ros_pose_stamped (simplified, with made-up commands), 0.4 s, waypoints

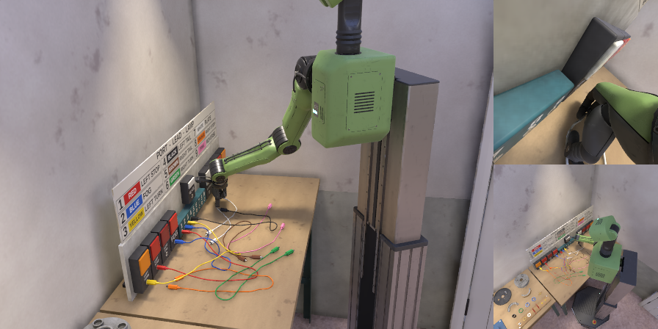R 341 -548 11, 2 2 -100, -21 -98 -3, 13, tips 17 27 107, 17 66 108, 6 44 71, -10 40 65. Base. Camera 595 1093 877, -21 -90 -39, -97 25 -4
pose: {position: {x: 0.3413, y: -0.5483, z: 0.0110}, orientation: {x: -0.994, y: 0.106, z: -0.009, w: 0.013}}
gripper: {position: 0.0128}
thumb: {thumb_x: 0.0170, thumb_y: 0.0272, thumb_z: 0.1074}
index: {index_x: 0.0173, index_y: 0.0664, index_z: 0.1078}
middle: {middle_x: 0.0064, middle_y: 0.0435, middle_z: 0.0708}
ring: {ring_x: -0.0099, ring_y: 0.0402, ring_z: 0.0649}
base: {forward: 0.0000, left: 0.0000, turn_left: 0.000}

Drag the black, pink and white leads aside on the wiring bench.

pose: {position: {x: 0.3214, y: -0.5381, z: 0.0385}, orientation: {x: -0.994, y: 0.105, z: -0.017, w: -0.008}}
gripper: {position: 0.0131}
thumb: {thumb_x: 0.0171, thumb_y: 0.0271, thumb_z: 0.1062}
index: {index_x: 0.0170, index_y: 0.0672, index_z: 0.1077}
middle: {middle_x: 0.0062, middle_y: 0.0436, middle_z: 0.0739}
ring: {ring_x: -0.0099, ring_y: 0.0403, ring_z: 0.0652}
